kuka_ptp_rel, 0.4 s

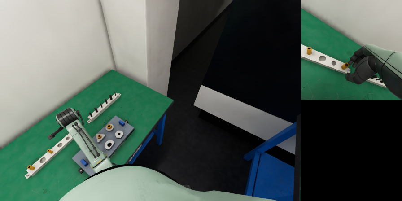R joints -19 18 100 0 -82 0, 644 217 83, 0 -1 -100, 94 34 -1, 32, tips 19 30 149, 31 82 150, 8 82 150, -13 48 79. Torso joints 664. Base. Camera 100 -31 819, 58 -26 -77, -41 -91 0

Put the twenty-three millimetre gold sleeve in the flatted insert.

PTP_REL {A1 -1.09, A2 1.91, A3 -6.21, A4 -0.24, A5 4.01, A6 0.18}
